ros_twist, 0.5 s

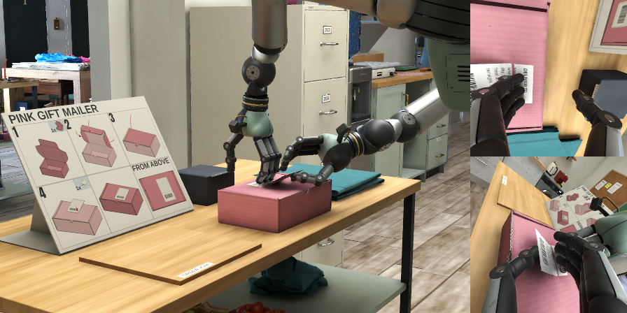R 482 -8 116, 52 81 -26, 68 -21 70, 22, tips 0 -22 144, 23 17 146, 0 17 147, -23 18 146. L 599 -6 99, 13 0 -99, 99 -3 13, 79, tips 0 49 145, 23 -48 147, 0 -48 147, -23 -48 147. Camera -316 1409 433, 55 -82 -18, -83 -56 0

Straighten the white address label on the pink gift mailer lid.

right_twist: {linear: {x: -0.024, y: 0.001, z: 0.000}, angular: {x: 0.01, y: 0.00, z: 0.02}}
right_gripper: {position: 0.029}
right_thumb: {thumb_x: 0.000, thumb_y: -0.002, thumb_z: 0.002}
right_index: {index_x: 0.000, index_y: 0.002, index_z: -0.002}
right_middle: {middle_x: 0.000, middle_y: 0.002, middle_z: 0.000}
right_ring: {ring_x: 0.000, ring_y: 0.000, ring_z: 0.000}
left_twist: {linear: {x: 0.002, y: 0.000, z: -0.001}, angular: {x: 0.00, y: 0.00, z: 0.00}}
left_gripper: {position: 0.082}
left_thumb: {thumb_x: 0.000, thumb_y: 0.000, thumb_z: 0.000}
left_index: {index_x: 0.000, index_y: 0.000, index_z: 0.000}
left_middle: {middle_x: 0.000, middle_y: 0.000, middle_z: 0.000}
left_ring: {ring_x: 0.000, ring_y: 0.000, ring_z: 0.000}
